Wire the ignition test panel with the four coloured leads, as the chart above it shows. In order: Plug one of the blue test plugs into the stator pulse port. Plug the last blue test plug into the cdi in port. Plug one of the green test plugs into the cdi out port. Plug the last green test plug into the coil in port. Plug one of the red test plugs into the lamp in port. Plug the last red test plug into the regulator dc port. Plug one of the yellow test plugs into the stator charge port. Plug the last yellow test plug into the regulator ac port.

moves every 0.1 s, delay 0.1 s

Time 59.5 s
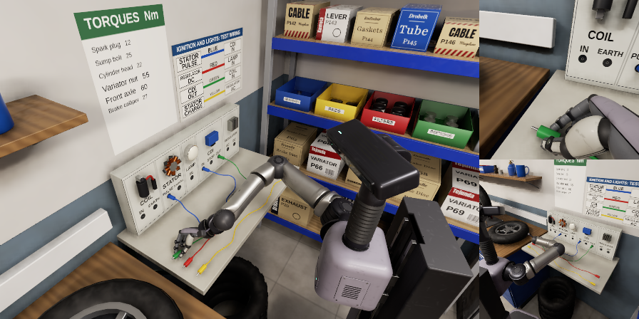C534 R454698404457574448423500564003t513528606i513551606m505537562r492534555e541651465

Rt501513495i502488496m500500497
Ri502489496r500500498
R501498499m500500497r500500498
R500493499t500508497i501492497r500500498
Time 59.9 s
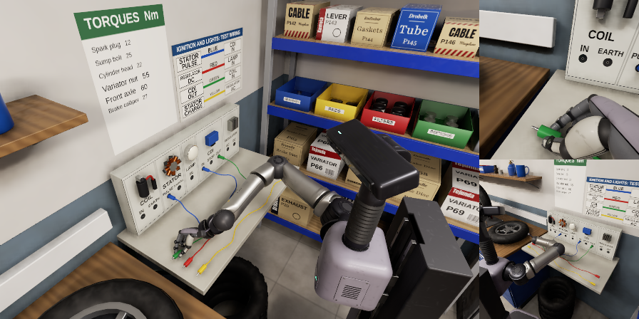C534 R454698404457574448423500564002t513530605i513551605m505537559r492534553e541651465

R500485500500501500500t500505499i500495499m500500497r500500498
R498473502497506499500r500500498
R495464505493513499500m500500498r500501498
R492463508488521498500t501506498i501494498
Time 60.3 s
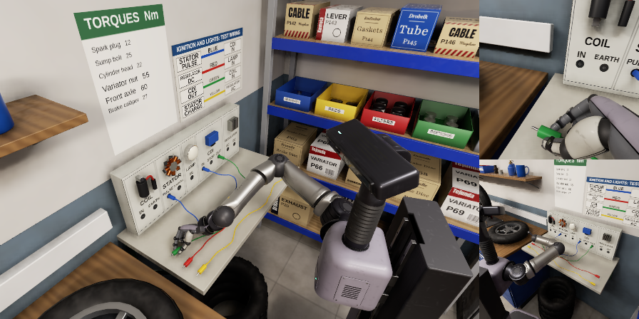C534 R454692404456574449425502567003t512529605i513551606m505537556r492534550e542649465

R489468510486527498500
R488475512484530497500
R487481513483531497500t501508498i501493498
R486485513483531497500t501509497i501492497e487499486
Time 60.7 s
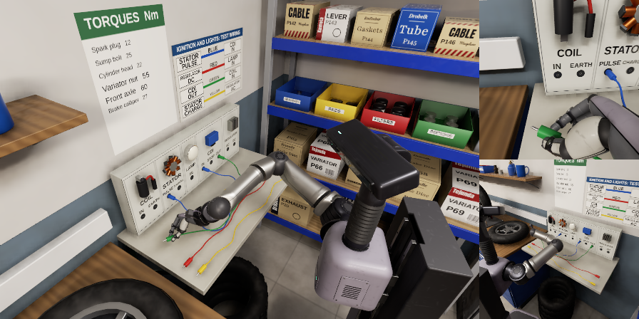C534 R449682408442566453450517585002t512529605i513551605m505537555r492535549e540645462

R485489514483532497500t501510497i501491497m500500499r500501499
R484493514484532497500t502511497i502490497m500501498r500501498
R483496514484532497500t501512496i502488496
R482498514484531498500
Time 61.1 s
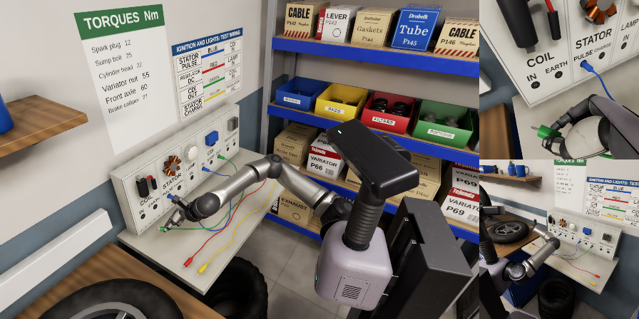C534 R443678414428560464485537592002t513530605i513551605m505538554r492536548e536644457

R481499515483531498500m500500499e481511478
R479500515484530498500e478532478
R478504516484530498500e473547472
R478509516486527498500e478546470
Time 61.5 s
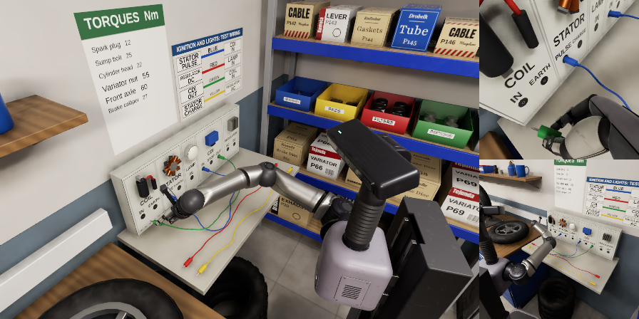C534 R436677420420557481519554582002t512530604i513551605m505538553r492536547e529648449

R480512516488523498500e482534468
R484512512492515499500
R488510509496508499500
R493506505499503500500
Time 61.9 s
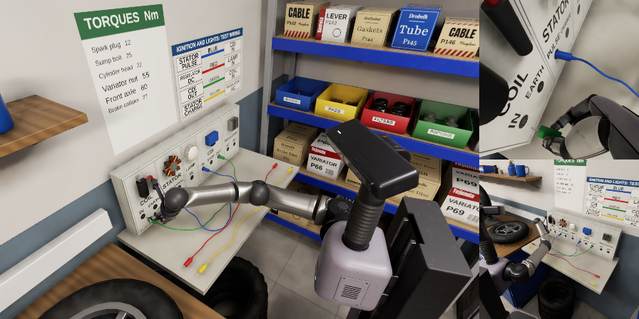C534 R429682426418557493539564566002t512530604i513551605m505538553r492536547e522661439

Rt502507498i501492498
Rt502504499i501495499
Ri501494498m500499502r500500501
hold
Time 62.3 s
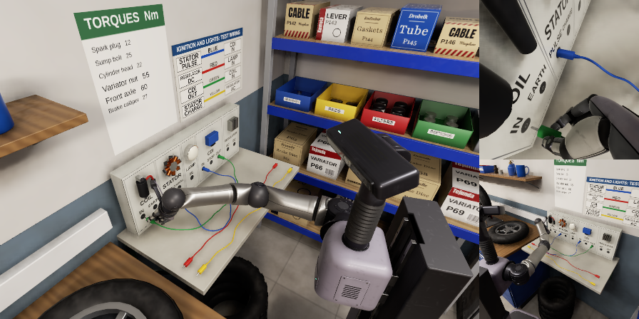C534 R427683427418557494540564565003t513530605i513552606m505538553r492536547e522661437

Rm500499502r500499502
hold
hold
R501498499
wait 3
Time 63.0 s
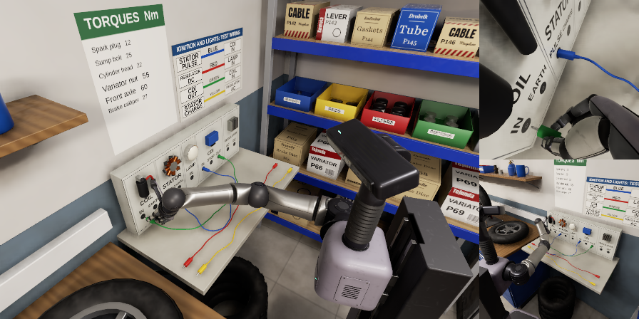C534 R427683427418557494540564565002t513529605i513551605m505537555r492535549e522661437

R500499499
R498500500499500499500
R496500500499501498500
R495500501499501498500
R495499502
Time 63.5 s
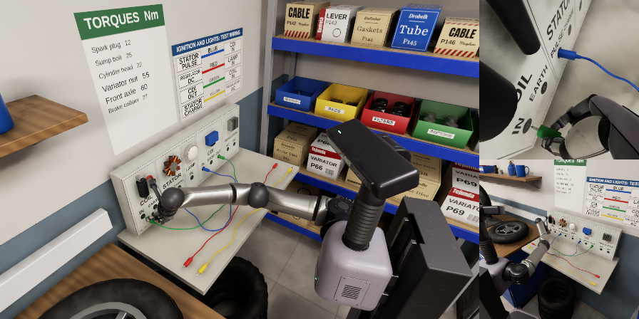C534 R427683427419558494541564565002t513529605i513551605m505537555r492535549e521660435

R495499503
R496499503
hold
hold
